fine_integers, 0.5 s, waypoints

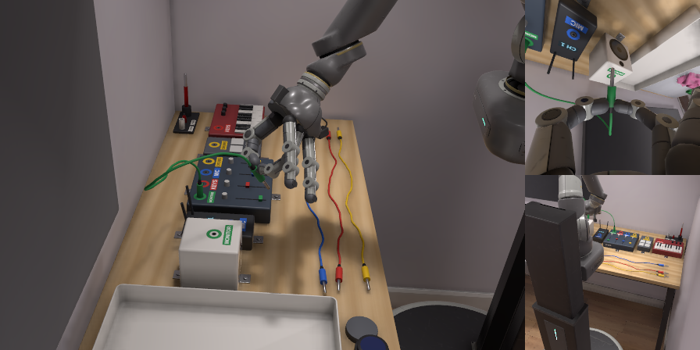R 586 259 1017, 44 55 -71, -69 71 12, 6, tips 0 -18 158, 30 126 156, 0 12 160, -30 126 156. Base. Camera 436 1127 1564, 13 -83 -54, -98 -18 4
58583,25905,101742,-8548,22623,5099,639,0,-1774,15831,3034,12590,15575,0,1194,15998,-3034,12605,15566,0,0,0

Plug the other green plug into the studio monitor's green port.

63770,32082,98685,-7615,21987,4923,0,0,-723,15155,3034,12615,15551,0,-357,15099,-3034,12658,15570,-6,0,5
